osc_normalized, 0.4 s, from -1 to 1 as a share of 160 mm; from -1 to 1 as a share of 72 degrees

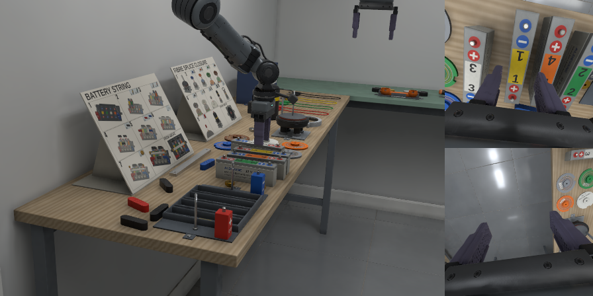R 320 19 423, 0 0 -100, 0 100 0, 94. L 163 303 101, 0 0 -100, -100 1 0, 52. Base. Camera -1301 -91 516, 90 32 -29, 34 -94 3

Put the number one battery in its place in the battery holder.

[0.000, 0.000, 0.000, 0.000, 0.000, 0.000, -1.00, 0.009, -0.004, -0.009, 0.000, 0.001, 0.003, -0.10, 0.000, 0.000, 0.000]
